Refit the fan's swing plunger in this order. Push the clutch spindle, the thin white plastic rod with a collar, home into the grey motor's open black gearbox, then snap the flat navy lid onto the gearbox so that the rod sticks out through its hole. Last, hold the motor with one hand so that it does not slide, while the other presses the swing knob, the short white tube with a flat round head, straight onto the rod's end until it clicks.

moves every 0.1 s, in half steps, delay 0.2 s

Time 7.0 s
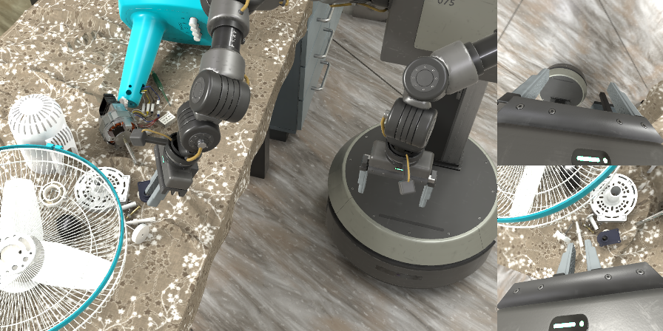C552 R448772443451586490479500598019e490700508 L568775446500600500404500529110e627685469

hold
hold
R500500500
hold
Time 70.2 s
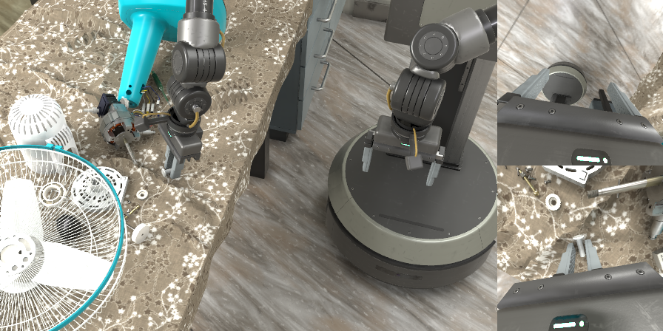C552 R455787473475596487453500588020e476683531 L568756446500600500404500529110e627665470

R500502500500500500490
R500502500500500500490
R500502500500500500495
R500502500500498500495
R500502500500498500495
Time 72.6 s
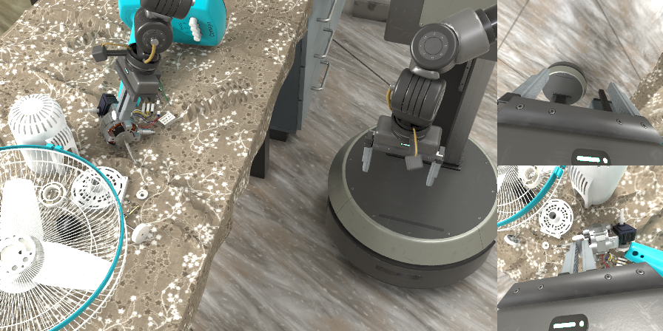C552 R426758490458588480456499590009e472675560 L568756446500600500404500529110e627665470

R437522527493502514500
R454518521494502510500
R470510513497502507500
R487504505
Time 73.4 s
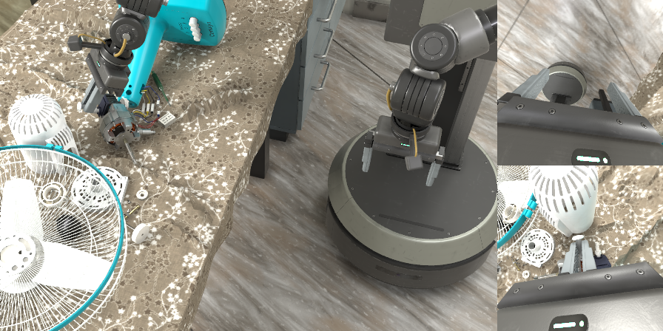C552 R409763497447582476458499591009e468683566 L568756445500600500404500529110e627665470

R487504507
R479510515
R472514521
R468516522
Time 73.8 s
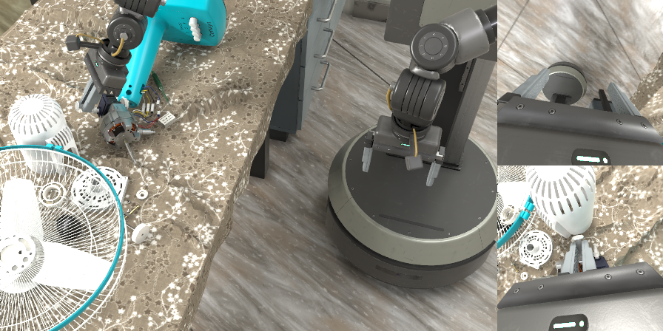C552 R407764499447582477458499591009e468684567 L568756446500600500404500529110e627665470

R470518520
R478520511
R484522504
R491518498
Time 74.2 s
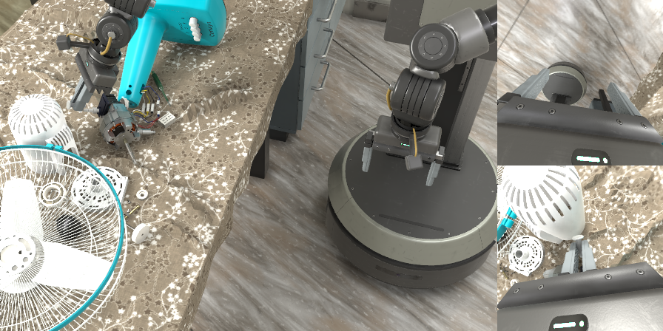C552 R401768503447582477458499591009e467687568 L568756446500600500404500529110e627665470

R493514497
hold
hold
hold
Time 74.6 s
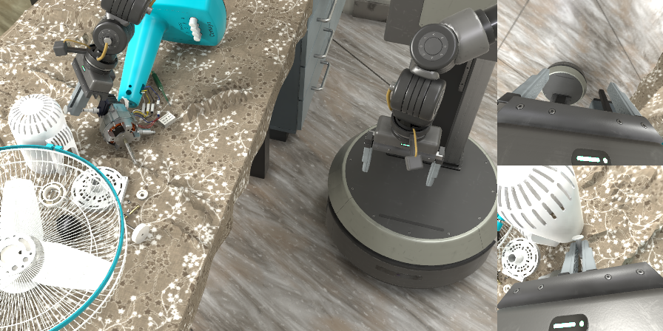C552 R399771502447582477458499591009e466689567 L568756446500600500404500529110e627665470

hold
R502500500500500498500
R502498500
R504498499
R504496499
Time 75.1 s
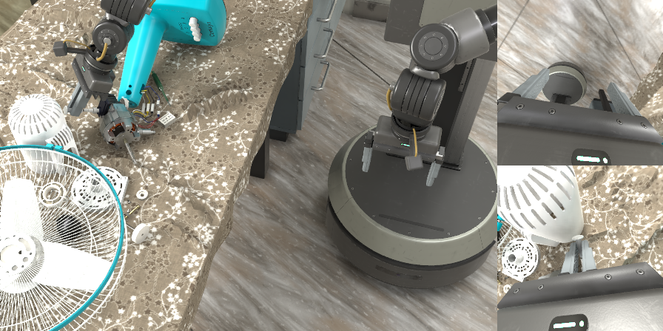C552 R400771502448582476458500591009e467689567 L568756446500600500404500529110e627665470

hold
hold
hold
hold
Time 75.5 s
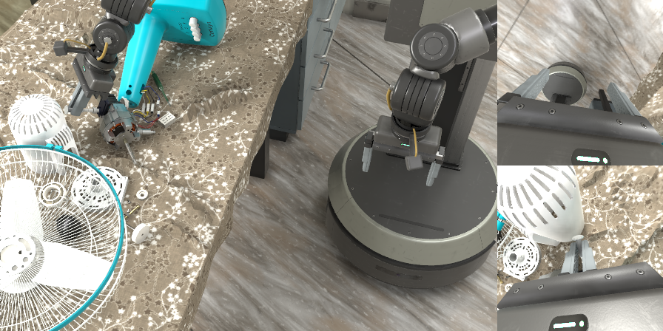C552 R400771502448582476458500591009e467689567 L568756446500600500404500529110e627665470

hold
R502500501
R505502503
R507504504
R507504504
R509504502
R509504502
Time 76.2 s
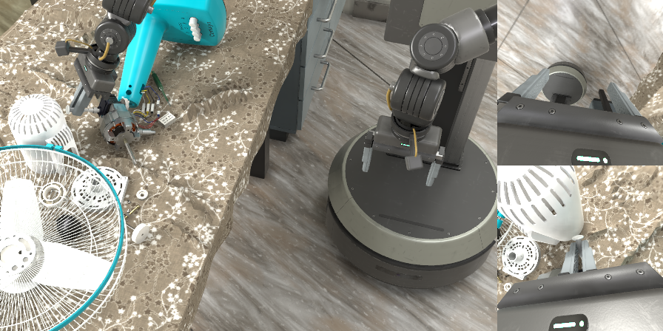C552 R401771503448582476458500591009e466689568 L568756446500600500404500529110e627665470

hold
hold
hold
R502502500500502500500
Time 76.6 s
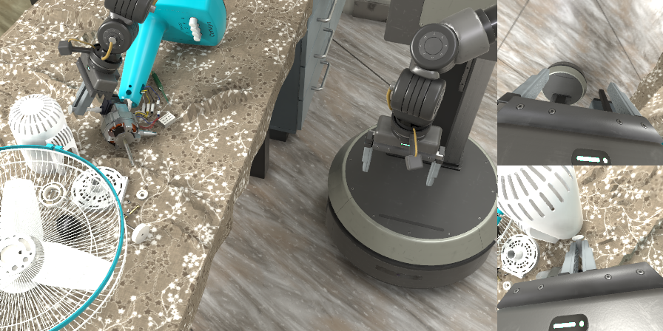C552 R402771503448582476458499591009e466689569 L568756446500600500404500529110e627665470

R500502502500506500500
R500500502500508500500
R500500502500508498500
hold
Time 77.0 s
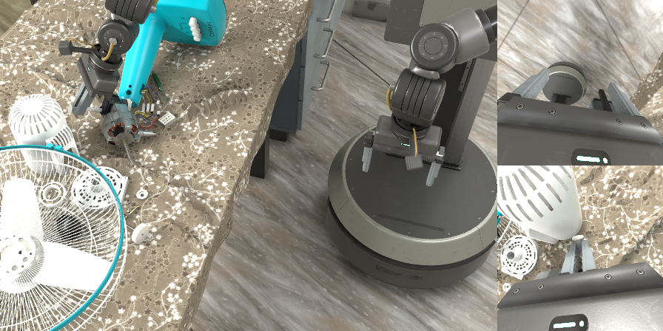C552 R402771504447582478461499592009e467689568 L568756446500600500404500529110e627665470

R500498502500502500500
hold
hold
hold
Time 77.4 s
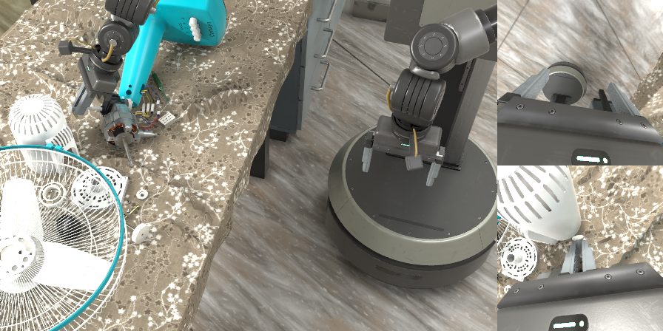C552 R402771504447582479463500593009e467689567 L568756446500600500404500529110e627665470

hold
R500498500499500502500
R498496499497500507500
R498494500494502516500e496518526
R500492502491502525500
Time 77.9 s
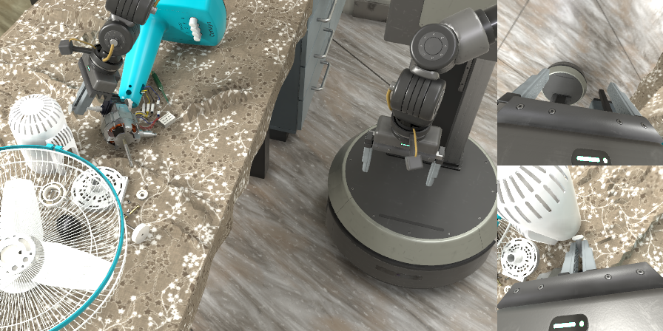C552 R401771504445581478463500593009e467689568 L568756446500600500404500529110e627665470

R503492503488502529500
R503492503487502532500
R505492503488502529500
R505494503490502525500
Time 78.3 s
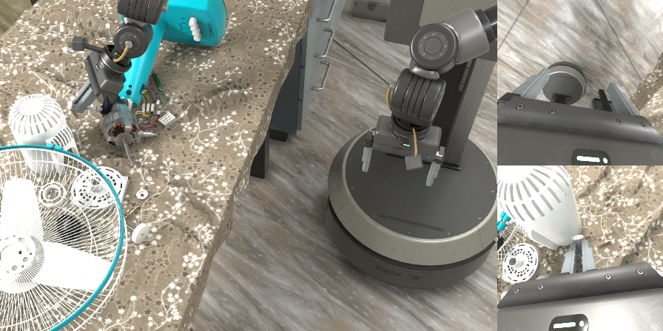C552 R402769504430567474465500594009e466694576 L568756446500600500404500529110e627665470

hold
R502498501
R500498500500500502500
hold
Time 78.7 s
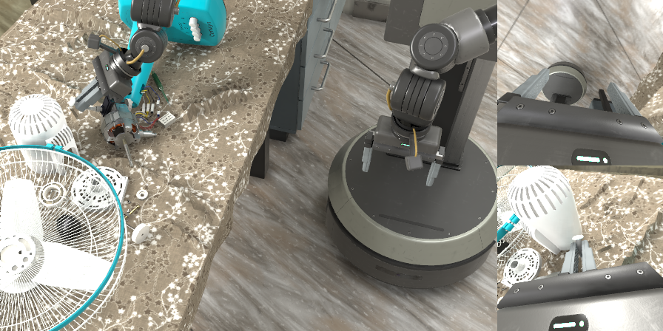C552 R402769505423558472465500594009e466698580 L568756446500600500404500529110e627665470

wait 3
R502500500
hold
R502502501
R502502501
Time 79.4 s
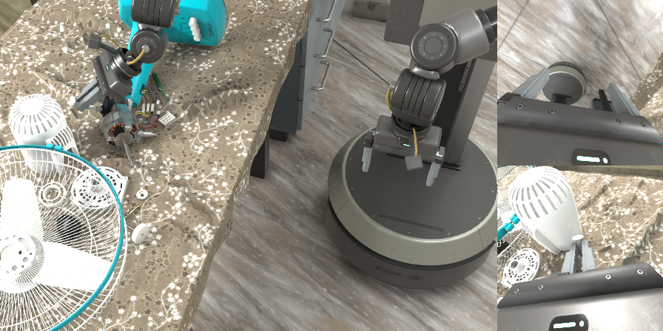C552 R402769505423557472465500594009e465698580 L568756446500600500404500529110e627665470

hold
R502502500500500498500
R502502500501500496500
hold
R500500500
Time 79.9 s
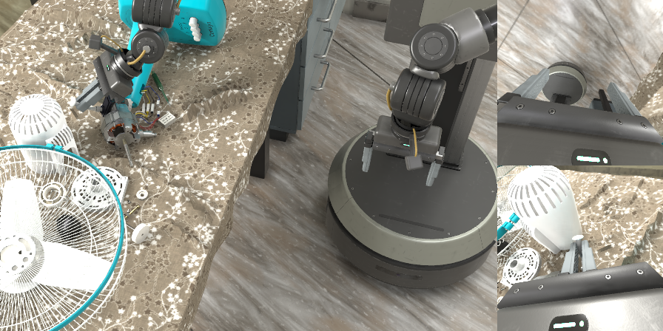C552 R403769505423558472465500594009e465698580 L568756446500600500404500529110e627665470

hold
hold
R500500500501500496500
R500500500502500491500
R500500500504500489500
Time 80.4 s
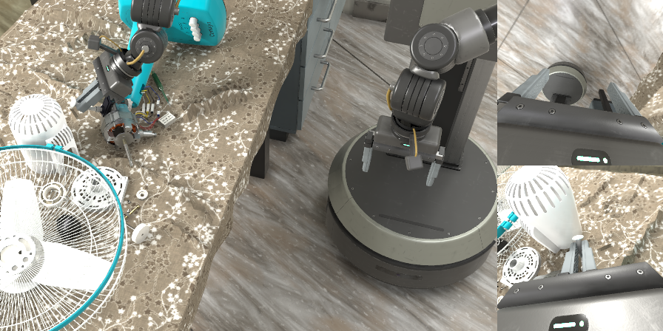C552 R403770505424559472465500594009e465698580 L568756446500600500404500529110e627665470

R500502500505500488500
R500502500505500488500
R500502500504500489500
R500502500505500486500
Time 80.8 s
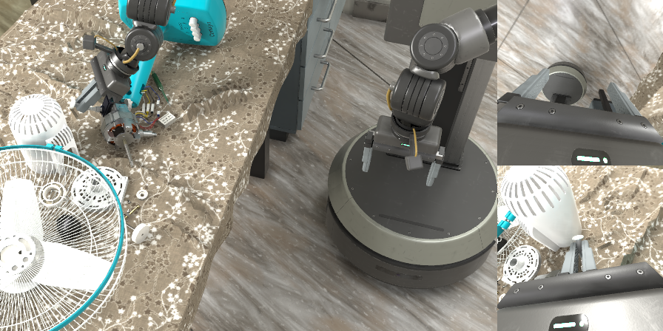C552 R402770505428564473465500594009e466696578 L568756446500600500404500529110e627665470

R500500500505500486500
R500500500505500488500
R500502500504500489500
R500502500505500486500
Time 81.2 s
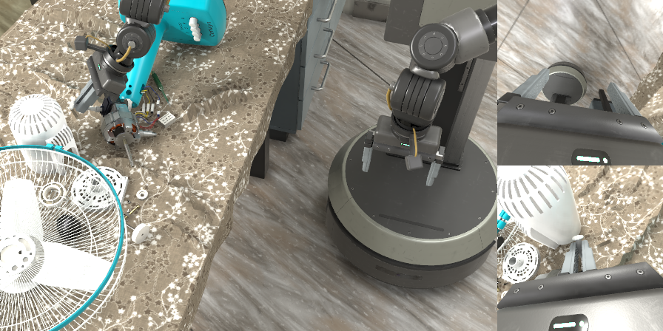C552 R402770505435572476465500594009e466693574 L568756446500600500404500529110e627665470

R500502500505500486500
R500502500505500486500
R500502500505500488500
hold
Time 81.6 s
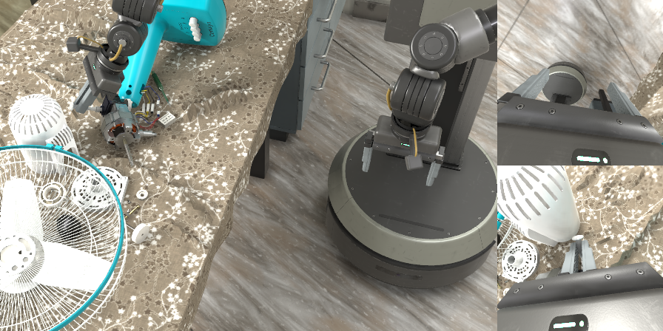C552 R402771505442579479465500594009e466691571 L568756446500600500404500529110e627665470

R500500502501500498500
hold
hold
hold
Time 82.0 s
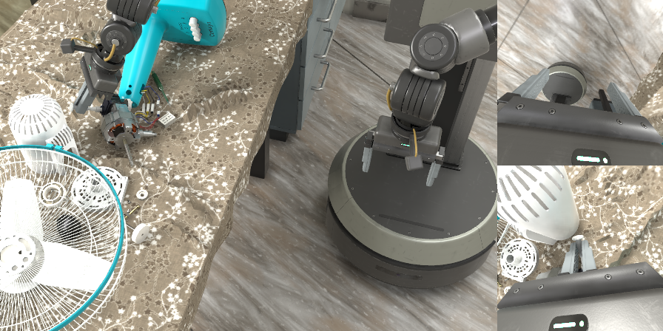C552 R402771505446582480465500594009e466690569 L568756446500600500404500529110e627665470

R502500500
R504500499500502500500
hold
R502500501
R502500501
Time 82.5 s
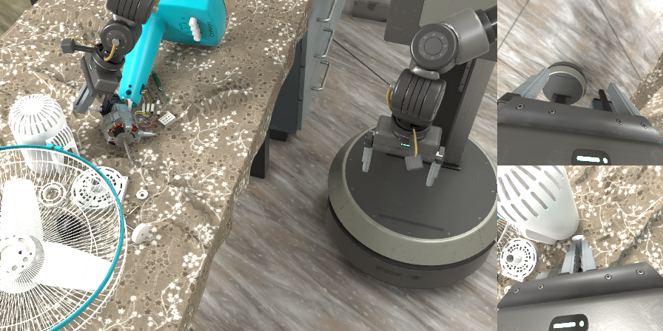C552 R403771505446582480466500594009e466690569 L568756446500600500404500529110e627665470

R504500501
hold
R502500501
hold
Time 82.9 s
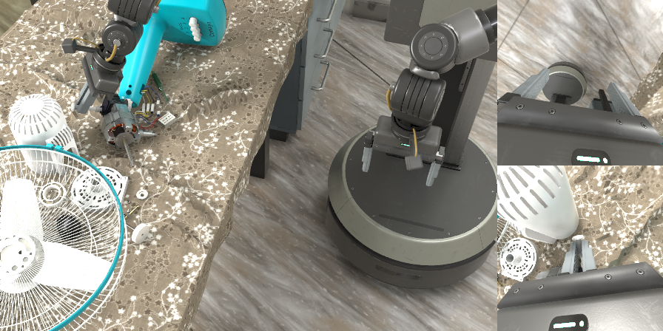C552 R403771505446582480466500594009e466690569 L568756446500600500404500529110e627665470

hold
hold
R502500500
R502500500500498500515
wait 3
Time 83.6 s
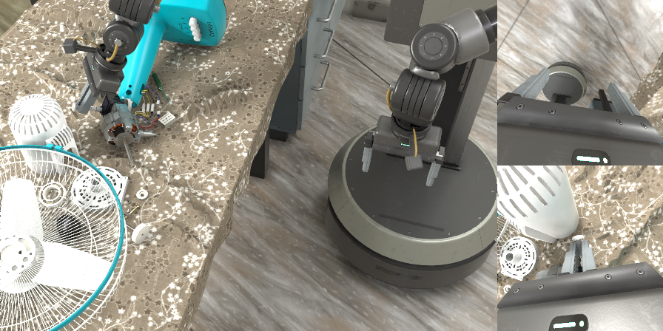C552 R403772505446582480465500594022e466690570 L568756446500600500404500529110e627665470

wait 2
R507492503
R512482505
R520468508
R527462510498504499505
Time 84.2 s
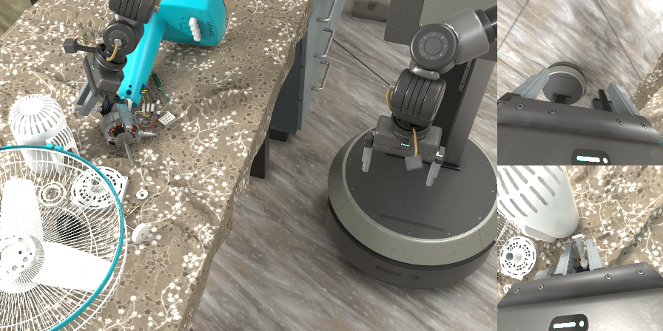C552 R404771505446582480465500594024e466690571 L567756445500600500404500529110e627665470

R530466505495512497500
R527478502490520494511
R524488496486526491500
R521496495483530490507
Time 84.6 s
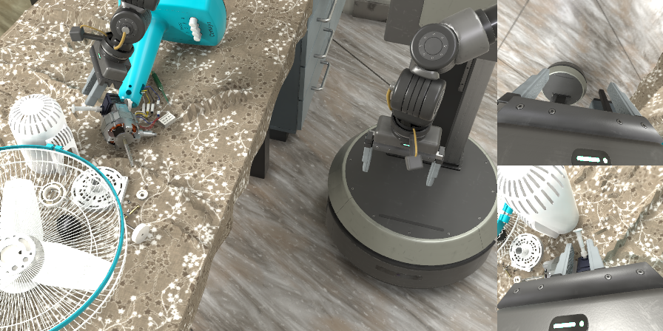C552 R409764507446582481470503595035e467687575 L568756446500600500404500529110e627665470

R521498495483532490500
R521498495484532492506
R521496495484532492500
R521498495483532490506
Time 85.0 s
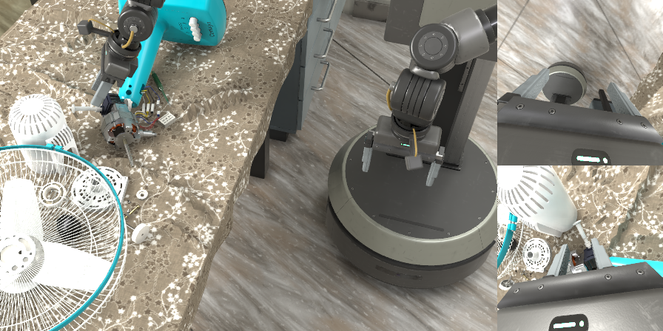C552 R414763506447583482492516598048e467687574 L567756446500600500404500529110e627665470

R521498493483532490500
R519500493483532490506
R519500493483532490500
R519500493483532490506
